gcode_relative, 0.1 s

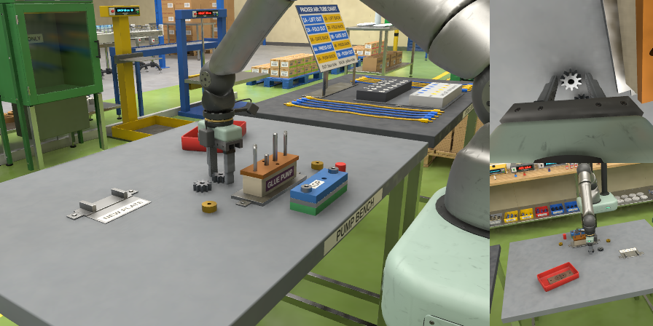R 620 -154 15, 0 0 -100, -95 31 0, 54. Base. Camera 6 637 383, 54 -78 -32, -83 -56 -1

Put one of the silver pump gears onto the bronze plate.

G91 G1 X0.0 Y0.0 Z0.0 A0.0 B0.0 C0.0 S13.9
